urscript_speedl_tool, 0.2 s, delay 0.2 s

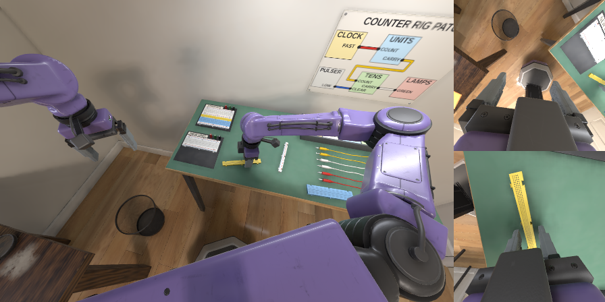R 87 580 356, 0 100 0, -8 0 100, 38. L -322 373 263, 0 100 0, 93 0 36, 94. Camera 1419, 0 82 57, 100 0 0

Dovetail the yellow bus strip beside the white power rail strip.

speedl(in_tool([0.000, -0.002, 0.000, 0.00, 0.00, 0.00]), a=5) # right
rq_move(153) # right
speedl(in_tool([0.000, 0.000, 0.000, 0.00, 0.00, 0.00]), a=5) # left
rq_move(0) # left
